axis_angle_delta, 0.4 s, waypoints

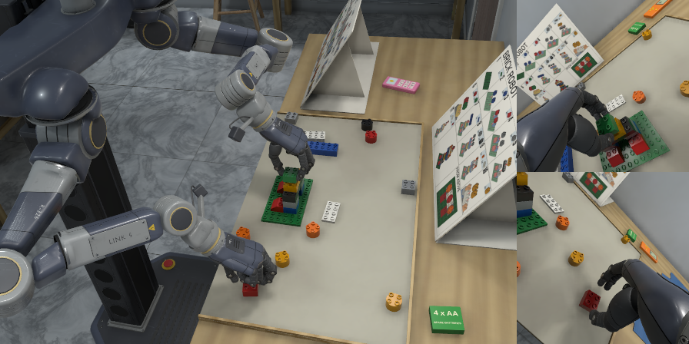R 394 -240 58, 0 0 -100, 98 20 0, 43, tips 15 18 124, 23 75 125, 6 76 125, -10 41 66, -22 39 60. L 432 21 121, 0 0 -100, -100 2 0, 25, tips 14 -27 124, 23 -67 125, 6 -67 125, -10 -42 56, -22 -41 51. Base. Camera 667 -898 976, -24 71 -67, 97 24 -9

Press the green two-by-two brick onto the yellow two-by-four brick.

right position: 0.0 0.0 -1.5; thumb: 0.0 0.0 0.0; index: 0.0 0.0 0.0; middle: 0.0 0.0 0.0; ring: 0.0 0.0 -0.1; little: 0.1 0.0 0.0
left position: 0.0 0.0 -0.4; rotation: 0.39 0.45 -0.80 0.1; gripper: 1.1; thumb: 0.4 -3.4 -1.5; index: -0.2 2.0 -0.7; middle: 0.0 1.8 -0.7; ring: 0.0 0.0 0.0; little: 0.1 0.0 0.1
